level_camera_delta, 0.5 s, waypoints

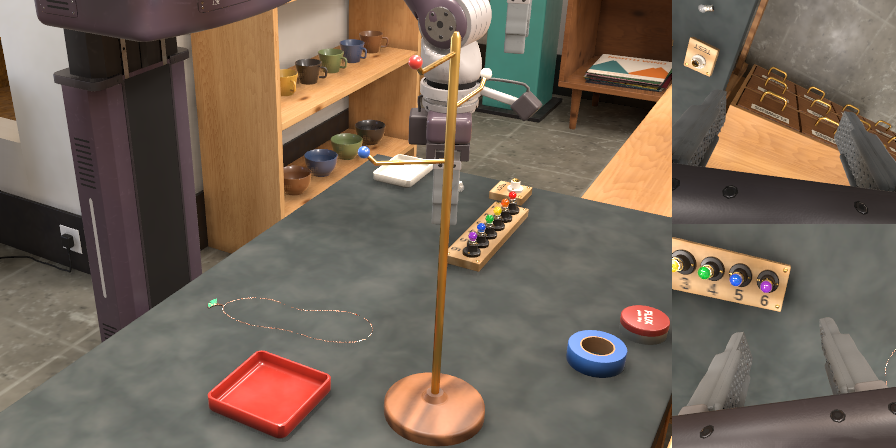R 130 440 924, 0 100 0, -13 0 -99, 60. L 272 324 1263, -1 100 -1, 26 1 97, 94. Camera 526, 0 45 89, 100 1 0

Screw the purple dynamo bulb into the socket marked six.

R379465485500420501534 L500500500500500500500
